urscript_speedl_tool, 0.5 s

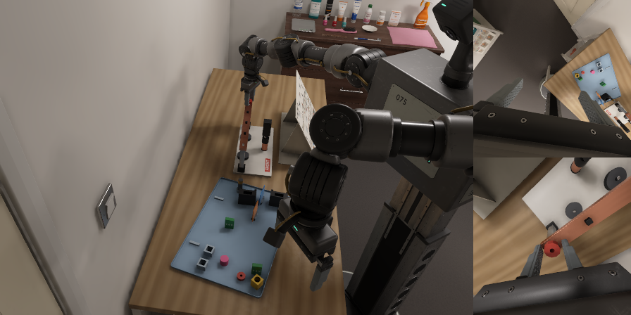R 109 999 1560, 0 100 0, -52 0 -86, 38. L 144 614 418, 0 100 0, -46 0 89, 110. Base. Camera 1952, 3 66 75, 100 -5 0

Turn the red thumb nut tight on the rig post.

speedl(in_tool([-0.002, 0.001, -0.003, 0.00, 0.00, -2.19]), a=5) # right
rq_move(167) # right
speedl(in_tool([0.000, 0.000, 0.000, 0.00, 0.00, 0.00]), a=5) # left
rq_move(0) # left
set_base([0.000, 0.000, 0.000])
